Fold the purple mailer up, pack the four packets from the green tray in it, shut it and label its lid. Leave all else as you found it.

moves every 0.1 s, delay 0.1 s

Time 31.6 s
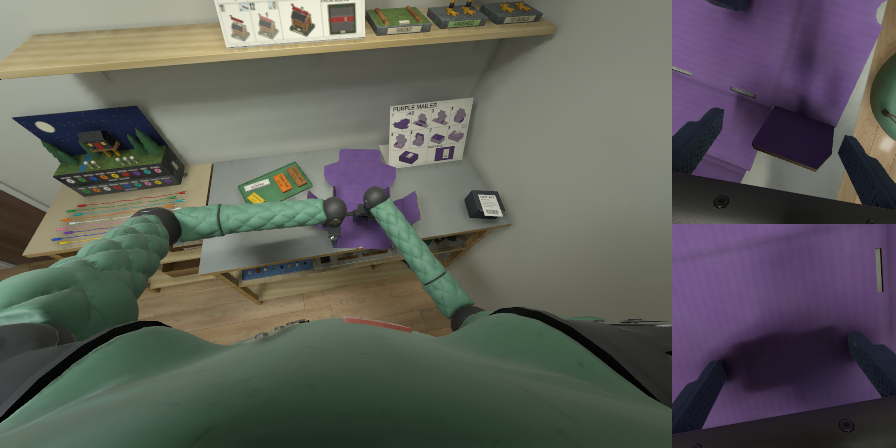C560 R535723384499598517600500504110e599677265 L497710362499598519504519402104e378633317

R501504499500500499500 L498504500500502500500
R501505499 L498504500500502500512
R502507499500500498493 L498503499499502500500
R503508499500500498539 L498503499499502500510
R503510499 L499503499500502500500
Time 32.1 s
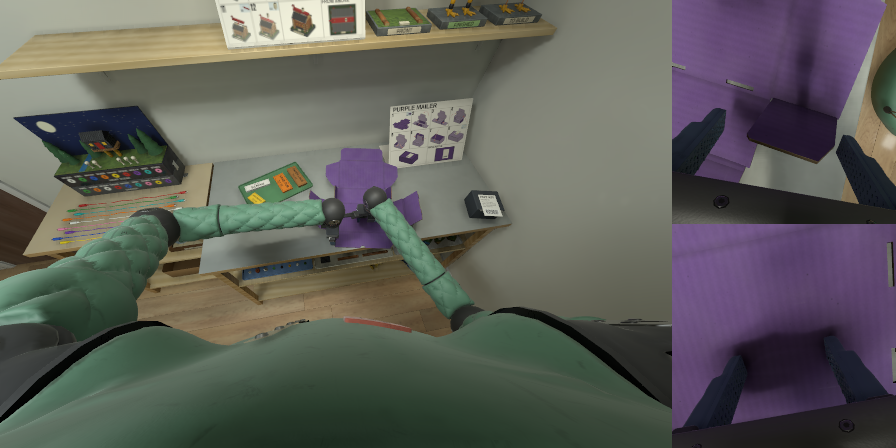C560 R535723385500598518600499504075e599677266 L496712362500598518500518402109e378632318

R500511498500500498500 L499504499500502500500
hold
R499511498
hold
hold
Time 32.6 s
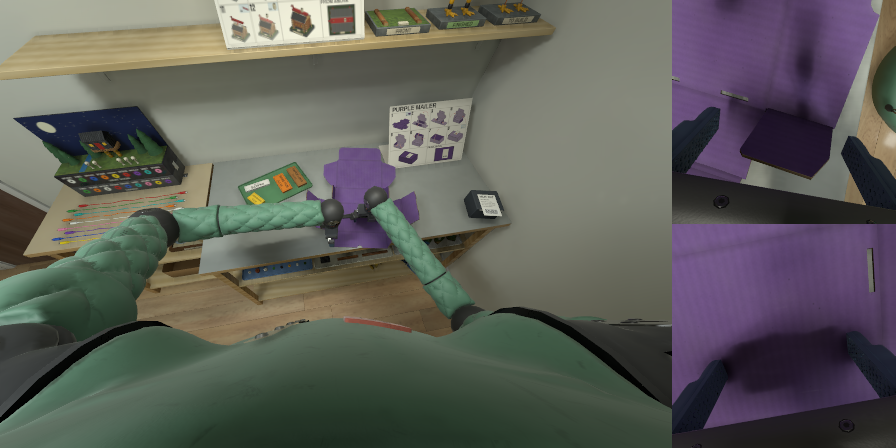C560 R535723385500598518600500504108e599677266 L495713363500598518498518402110e377632318

hold
hold
hold
L499499500
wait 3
L498497505
L496494509
L497490510501500500500
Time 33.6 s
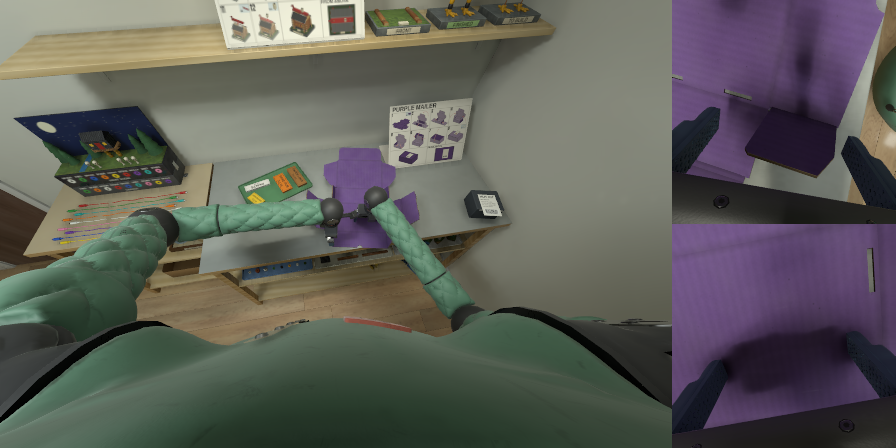C560 R535723385500598518600500504108e599677266 L495713364500598518498518402110e377632318

L499487508503500500500
L501484509504500500500
L501483512504500500494
L502483516504500500500
L502483520505500500487e503490510
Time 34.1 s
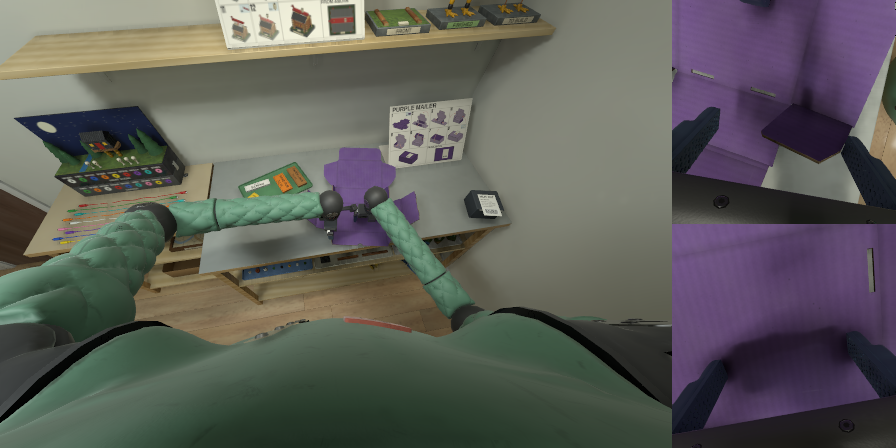C560 R535723385499598518600500504109e599677267 L494706369500598522498522402105e376629320

L502485524506500499500e503490510
L502489527507500499488
L502495528507500500500
L503502528507500500487
L503509526507500500500
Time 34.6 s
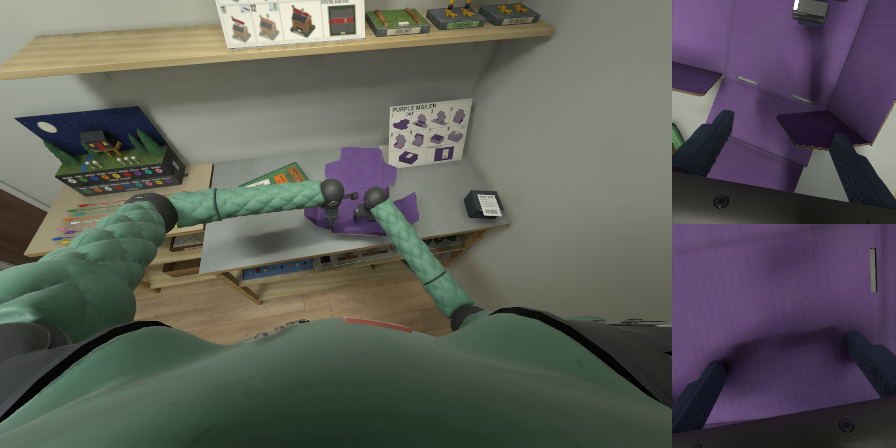C560 R535723386500598518600500504109e599677267 L495700381500596529498529404078e378625325

R500508498 L503513522507500499500
R499489502500503497500 L501513513
R500468507500506498500
R505451516
R513450521500502499495
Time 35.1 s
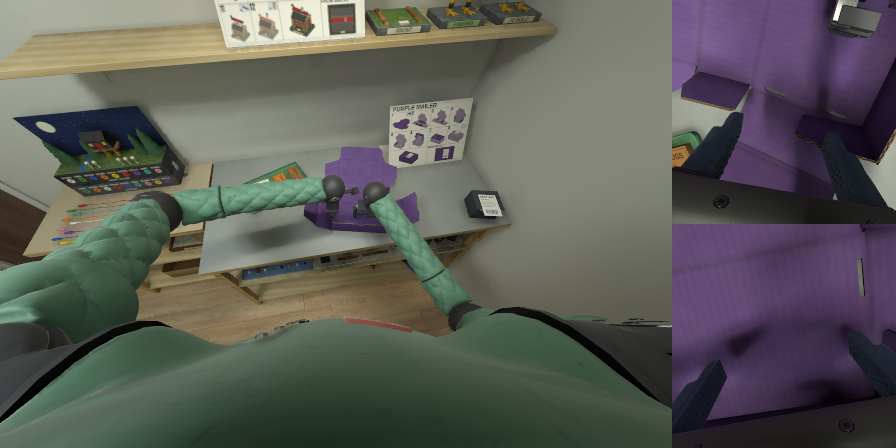C560 R535715386502598517600499498110e597677267 L496701389501594535498535406072e380625325

R518455526501501499500
R520462530502500499468
R520477532505500500500 L500508496
R522490536508500500465
R521500537509500500500
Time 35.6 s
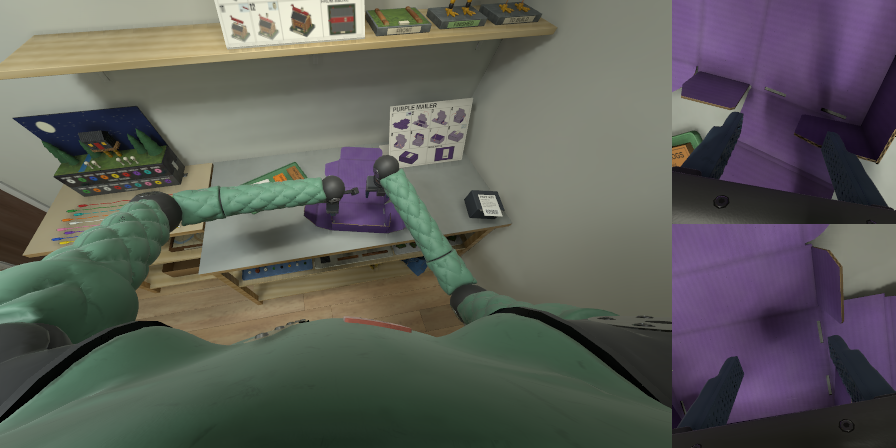C560 R545698402502597522600498497068e600672280 L496701389501594535498535406072e380625325

R521501538510499500465
R520502537510499501500
R520503536510500501471
R519506534508500501500
R516513528505500500500
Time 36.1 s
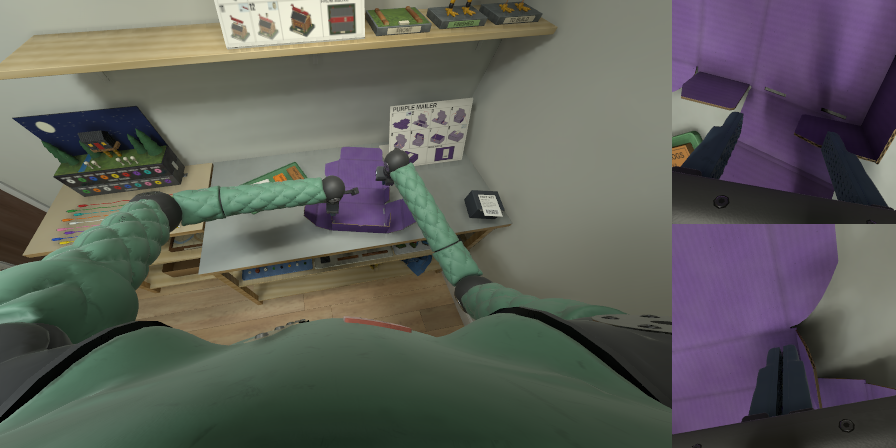C560 R555699422501593538600500498000e603669285 L496701388501594535498535406072e380625325

R510525516499500500500
R503532503495500500500
R500521491498500500500
R499505485505500500500
R499493484512500500500
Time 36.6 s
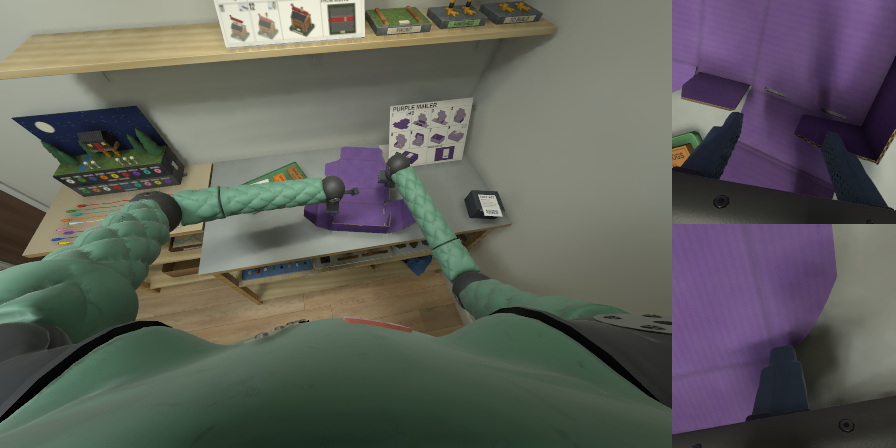C560 R559711425501593537600500498000e602668287 L496701388501594535498535406072e380625324

R499487485516500499500e511507472
R499486484514500499500
R498486482509500500500
R497487479505500500500
R498489477
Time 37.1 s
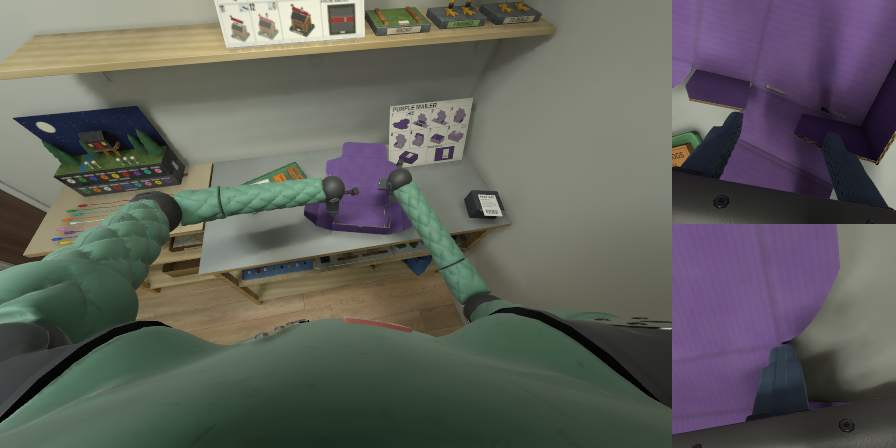C560 R558705418501583556600500498000e608672273 L496701388501594535498535406072e380625325

R498493476
R497495475
R497499475
R497503474
R497509474
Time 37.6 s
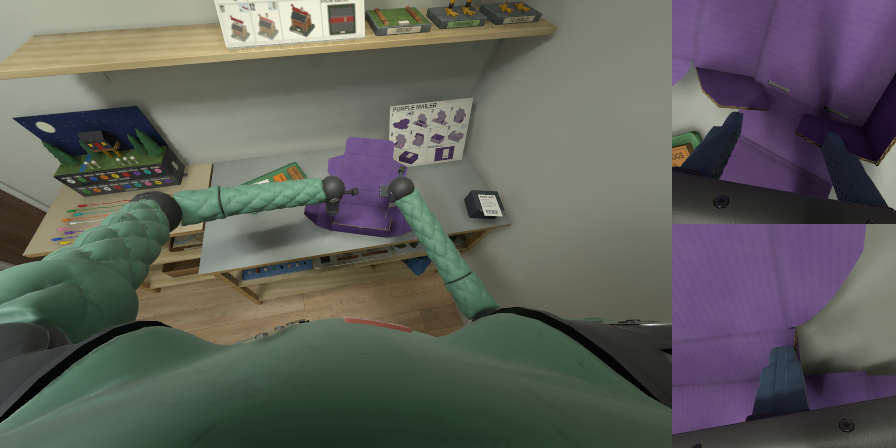C560 R557701406501582557600500498000e611673263 L496701389501594535498535406072e380625325

R498513476 L500508497499500500500
R499513485 L499512498491498500500
L499516499482496500500
L499518499476496500500
L500517498476496499500
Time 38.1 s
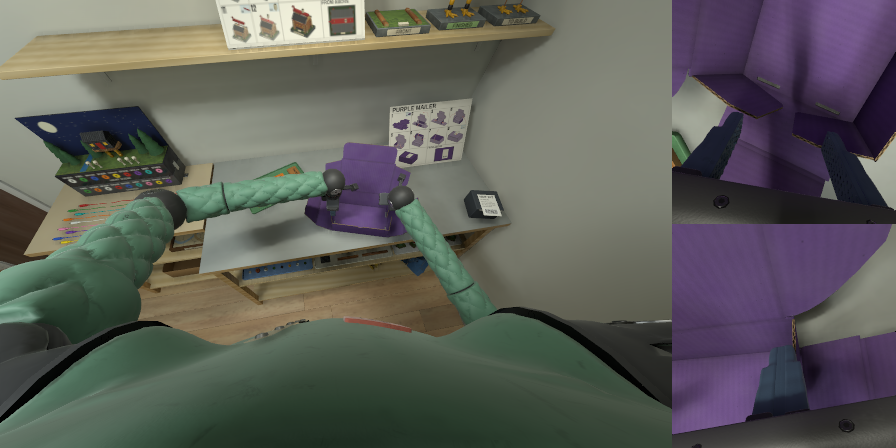C560 R557703400502582558600499498000e613674257 L496703390500598518501518402072e383625329

L500514497485497499500
hold
L499511498499500500500
hold
hold
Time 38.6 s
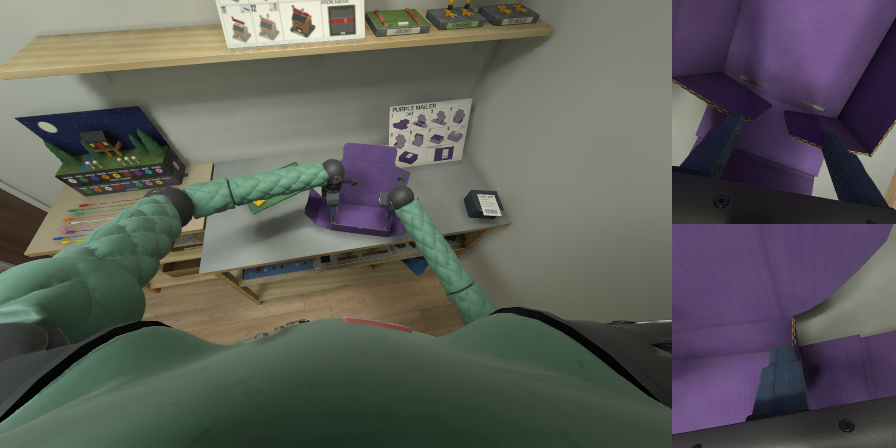C560 R556703400502582557600500498000e613674257 L496704390500600501503501400073e387625331

R501501499
R502495498499501500500
R506494501499505501500
R509495504500509501500
R506501503500508500500
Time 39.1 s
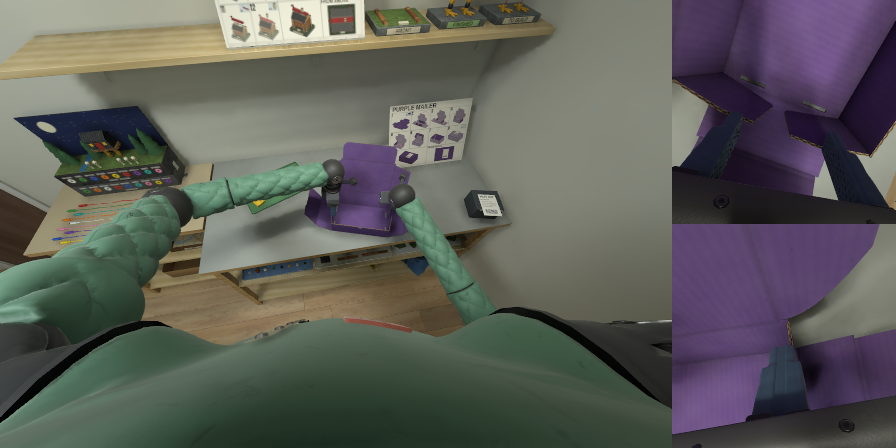C560 R558701399504583556600500493000e612675256 L495704390500600502503502400073e386625330

R501505500 L499510498499500500500e505501502
R500505499 L499507497503501500500
L500503497508502500500
L501500496512502501500
L501498495513502500500
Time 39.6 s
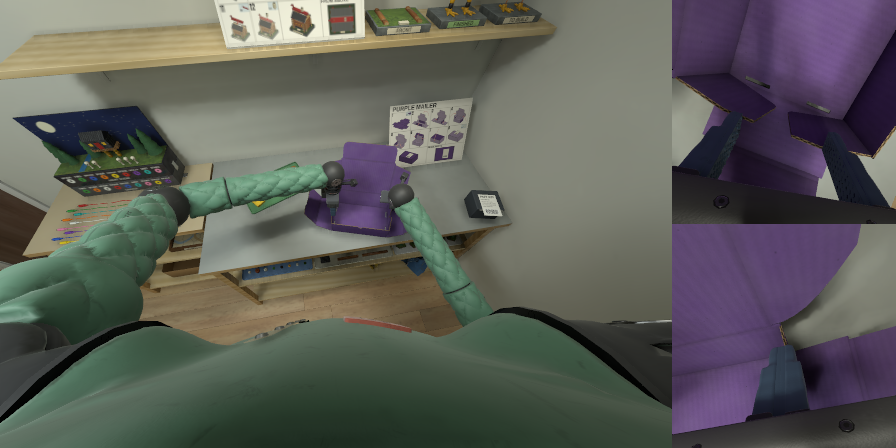C560 R559702399507582556599500488000e609676255 L495703389500600509502509400074e385624329

R500503495 L502500497510503500500
R500504492 L502503500506503500497
R500505490 L503505502503503500500
R500505491 L503506502501503499500
R500506491 L503506502500503499500
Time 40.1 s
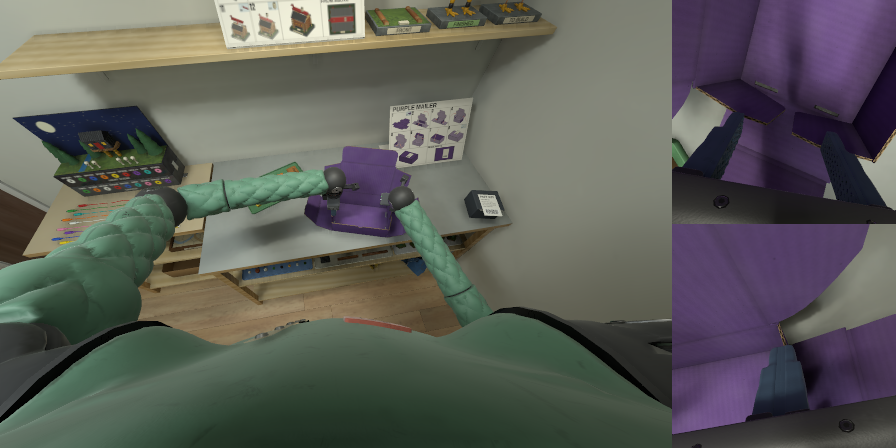C560 R559703397507582556599500488000e610676253 L497703390500598520497520402070e384624329

R500506492 L502506502499503500500
R500505494 L501507500495501500500
L500508499490500500500
L500509499488500500503
L501509499489500501503
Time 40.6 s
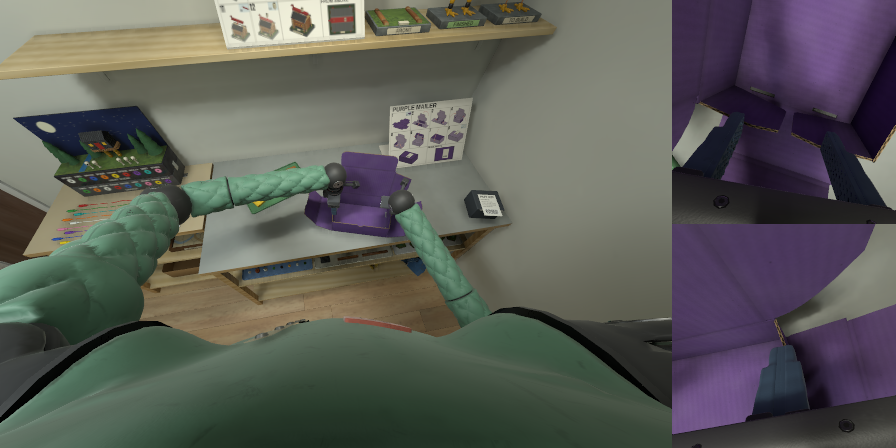C560 R559704394507582556599500488000e610676251 L497705391501600509494509401070e386623331

L500507498493500501500
hold
hold
hold
hold
hold
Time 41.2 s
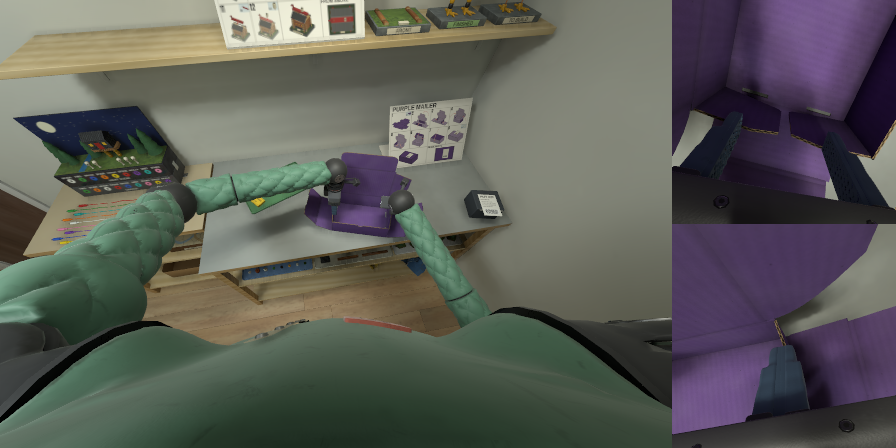C560 R559704394507582556599500488000e610676251 L498705391500600500494500400073e389623332

R500485495e506497505
R503471488499499502516e512494502
R513471478496495510500
R523485470492491518523
R534494470491490520500
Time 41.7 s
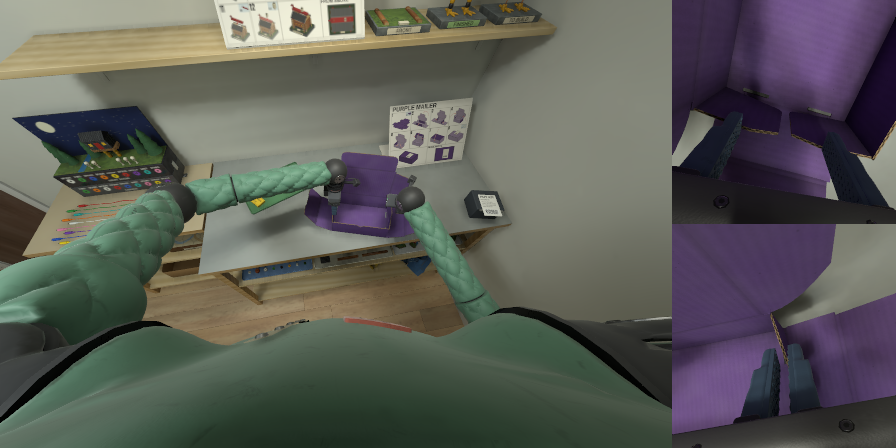C560 R563696387497585553599508492020e616674248 L498705391500600501494501400073e389623332

R539498477493492517500
R544500485495494512500
R546501491496496508500
R546501494497497507500
R548502494497497507500e524483494
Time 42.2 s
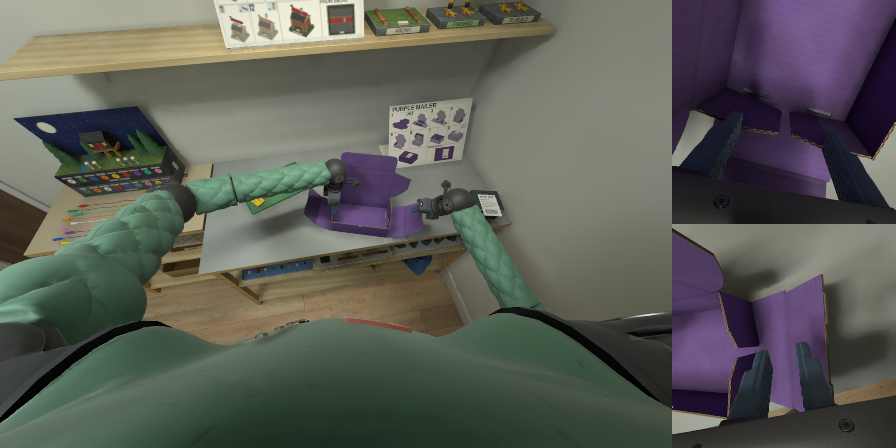C560 R584696379471586541595531502023e636663237 L497705391500600501494501400073e388623332

R548502494497497506500e521484496
R544501494497497505500
R527499497498498504500
R511499498
R499499499500500500500
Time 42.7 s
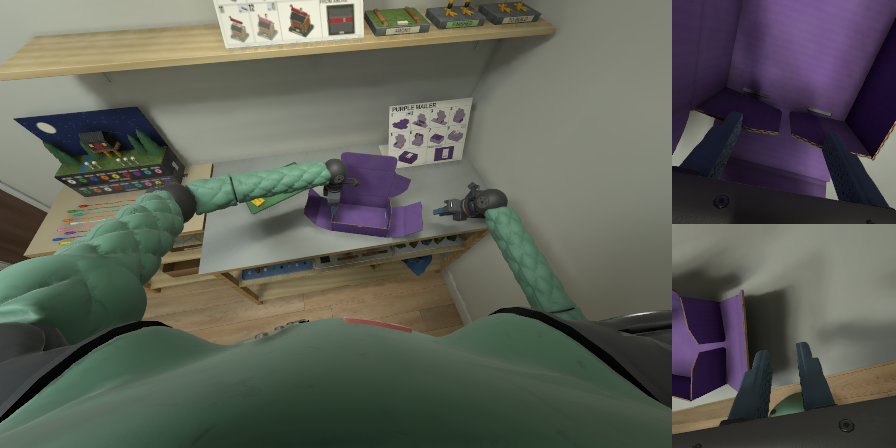C560 R603697378461585536591541504023e647654233 L497706391500600501494501400073e388623332

R498499499
R497502499500500499520
R492516501500502495500
R485529502499503491532
R481525503499503491500
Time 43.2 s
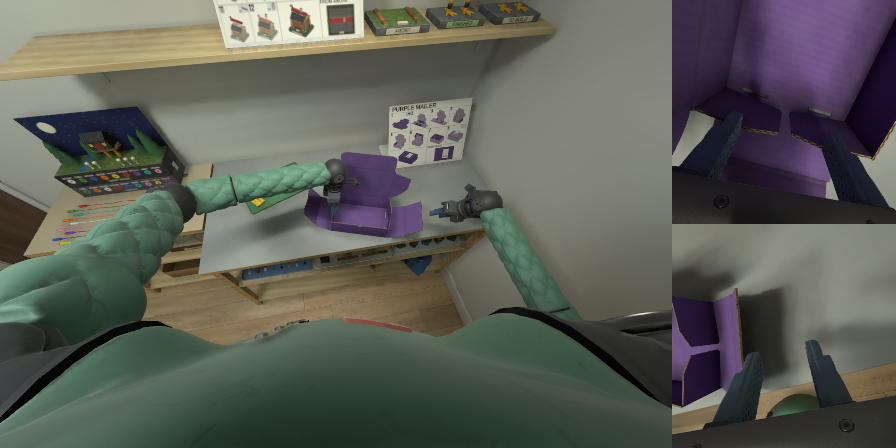C560 R602701378465586536593536503050e646655234 L497706391500600501494501400073e388623332

R482511503499503491521
R489496501499504488500
R495487498498506484500
R496481498498507482500
R491479499498506483500
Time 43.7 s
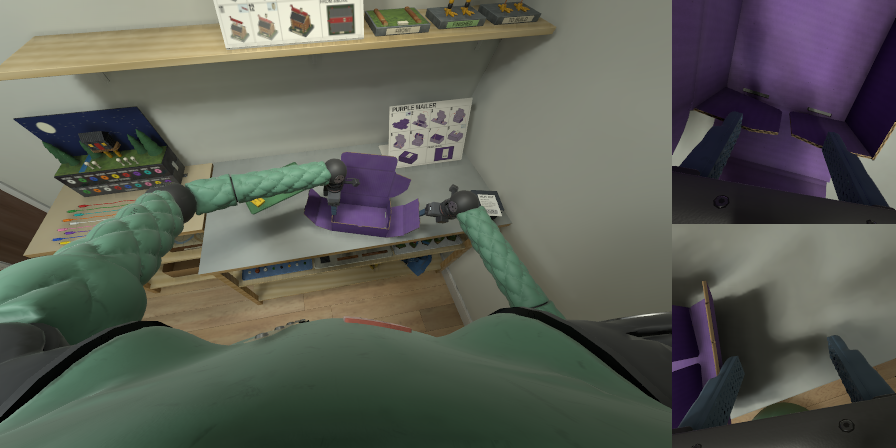C560 R596703379488593536599515494076e641659238 L497705391500600501494501400073e388623332

R482478500498504488500
R473476502499503493500
R466477503
R462481504
R460486504
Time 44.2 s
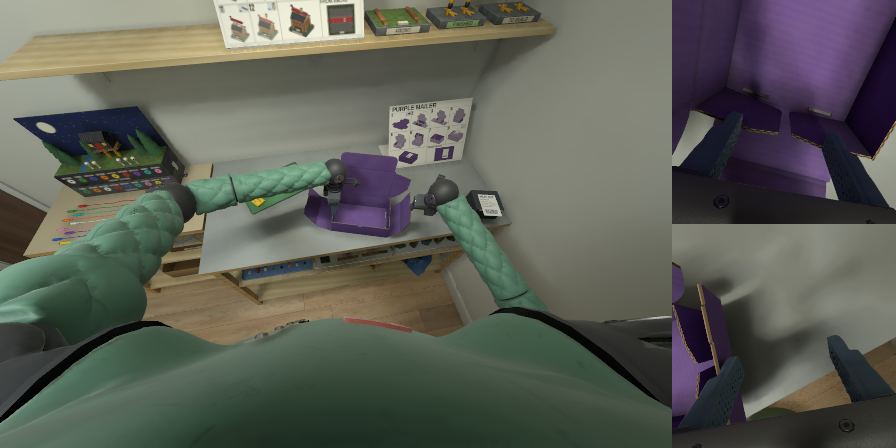C560 R584693380505594534599499488076e636662247 L497705391500600501494501400073e388623332

R459490505
R458496505
R460501504
R464504503
R469507502
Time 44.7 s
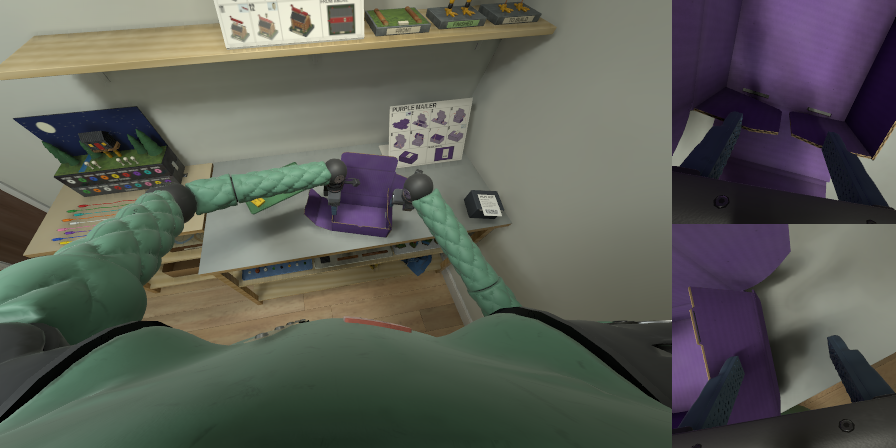C560 R564690382505594534599499488076e624668256 L497705391500600501494501400073e389623332

R476514502
R480522502
R486525501
R490526500500499500494
R493524499
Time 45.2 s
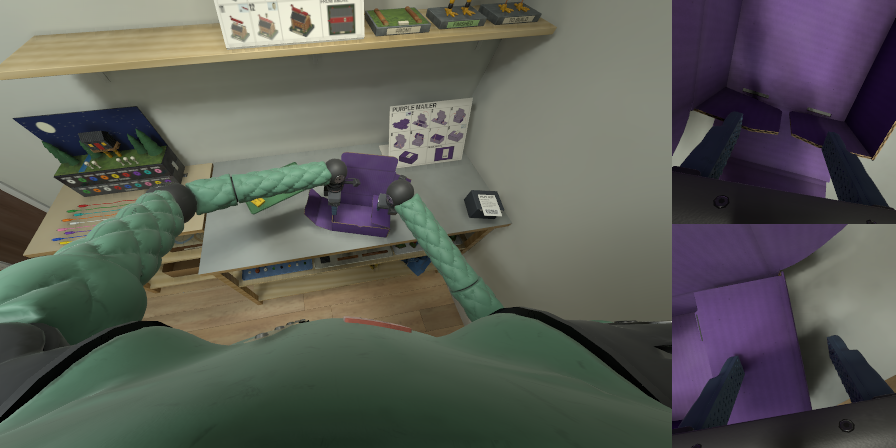C560 R554700383505594534599499488076e616672258 L497705391500600501494501400073e389623332

R494523499500500500485
R495523499
R497522499500500500493
R498522499
R500522499500500500496
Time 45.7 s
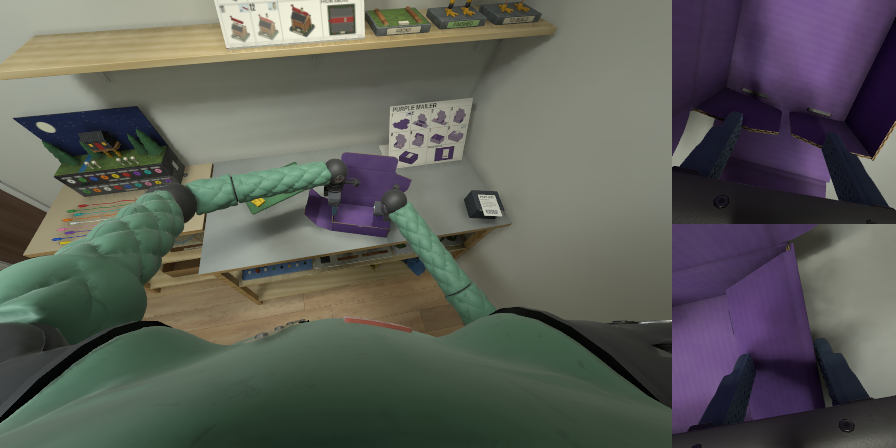C560 R552713383504594534599500488054e613674256 L498705391500600501494501400073e389623332

R501520499
R502519499500500500481
R506510499
R507504498500499500481 L500506498
R512500498
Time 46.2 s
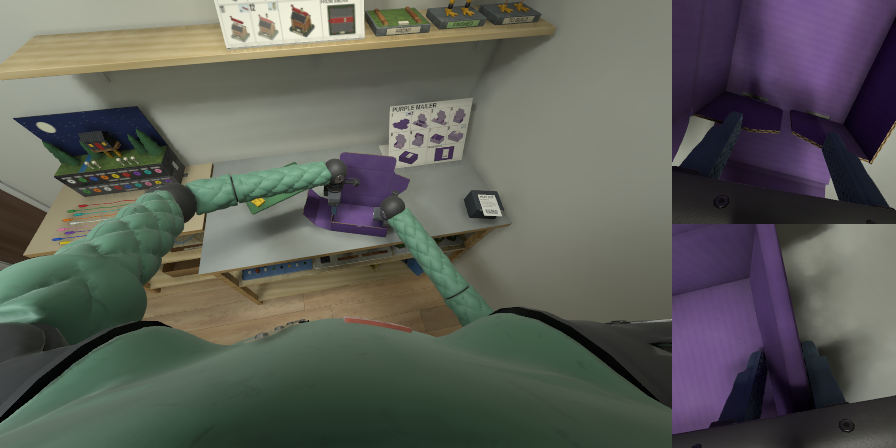C560 R553721383504594535599500488031e612675254 L497706391500600501494501400073e389623332

R513500497499500499490
R510501498499500498490
R506500499500500498491
R503500499500500498490
R503500499500500498483
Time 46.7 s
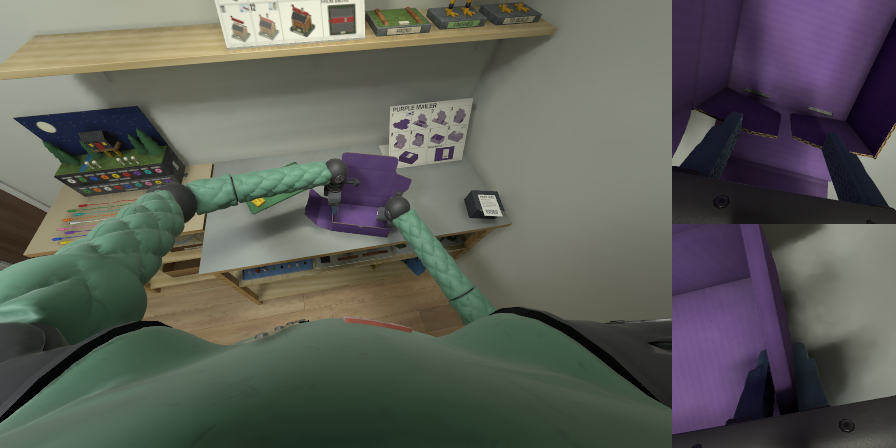C560 R557721383503594535599501488014e615674253 L498705391500600501494501400073e389623332

hold
hold
hold
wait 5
R499504500
R499508499
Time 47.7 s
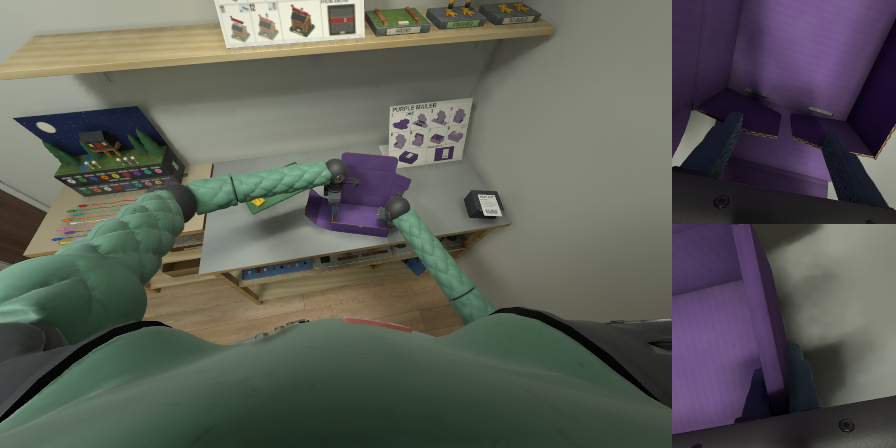C560 R557721383505594535599500488009e615674253 L498705391500600501494501400072e389623332

R499513499
R499516499
R499514500
hold
hold
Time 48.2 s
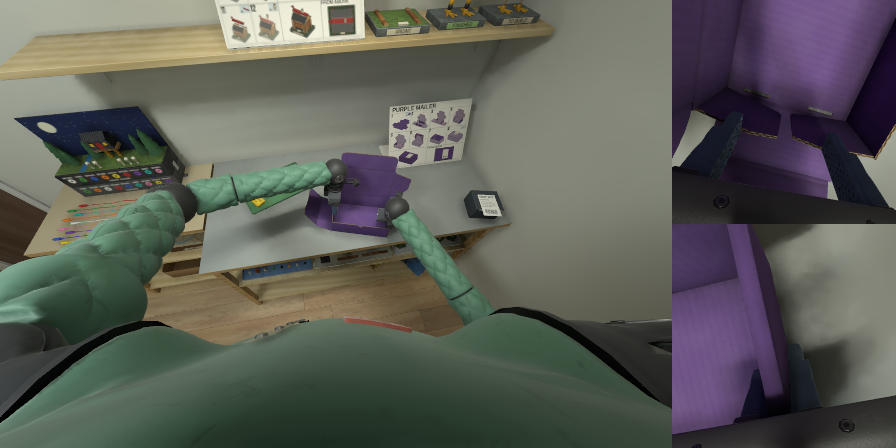C560 R557722384505594534599499488009e614674254 L498706392500600501494501400072e390624333

hold
R500509500 L497487493
R500505500 L495470490500496499500
R499502500 L492467492502484496500
R499499500 L488476496505472494500e478502486
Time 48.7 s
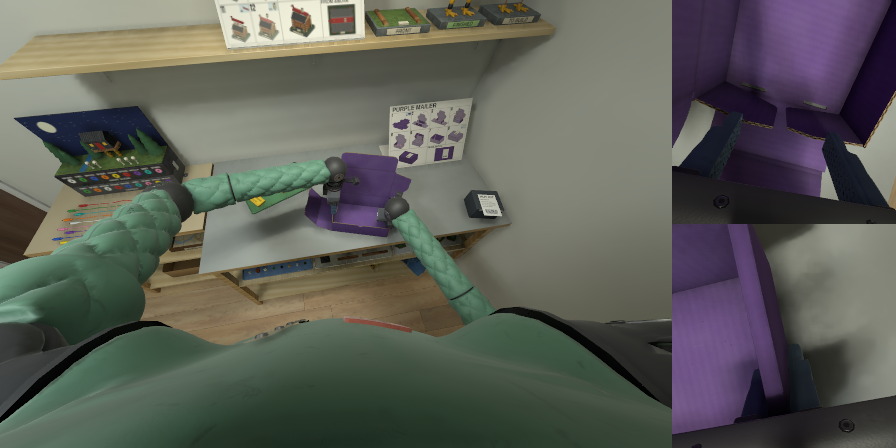C560 R557722383505594534599499488009e614674253 L497700390500600501496501400073e387622332

L485485497506466493500e478508481
L483487499506464493503e480511479
L482489500506464492500e482513478
L480489501506463492500
L472490503506464493500
